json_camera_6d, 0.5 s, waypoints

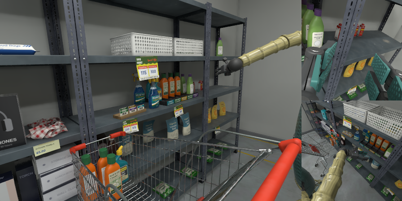R 565 -227 1360, 1 4 100, 100 -4 -1, 57. Base. Camera 709, -4 -98 -21
{"arm": {"position": [0.565, -0.227, 1.360], "rotation": [-0.038, -0.999, 0.039, 0.999, -0.039, -0.013], "gripper": 0.057}, "base": [0.000, 0.000, 0.000]}

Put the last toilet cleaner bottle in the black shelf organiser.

{"arm": {"position": [0.561, -0.226, 1.359], "rotation": [-0.043, -0.998, 0.043, 0.999, -0.043, -0.015], "gripper": 0.058}, "base": [0.000, 0.000, 0.179]}
